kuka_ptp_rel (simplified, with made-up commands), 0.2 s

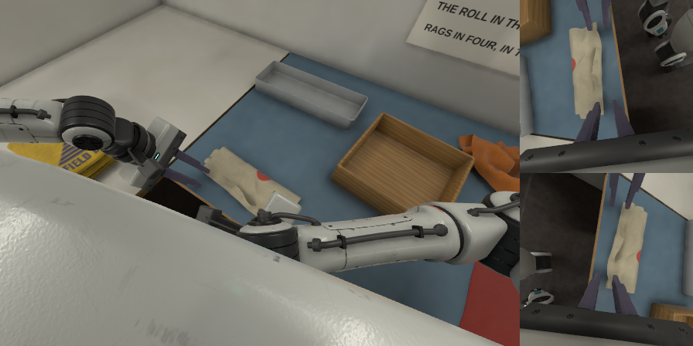R joints 63 1 -99 121 36 -100 36, 297 80 32, 42 16 -89, 90 -20 39, 28. L joints 95 89 -124 137 60 -46 -49, 348 270 32, 34 -27 -90, -90 20 -39, 28. Torso joints 376. Base. Head 22 58. Camera 134 26 510, 49 20 -85, 37 -93 0

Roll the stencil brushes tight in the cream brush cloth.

R: PTP_REL {A1 0.17, A2 1.26, A3 0.90, A4 1.85, A5 0.28, A6 0.51, A7 -0.10}
L: PTP_REL {A1 0.86, A2 0.73, A3 1.08, A4 -0.20, A5 4.11, A6 -1.27, A7 -3.03}
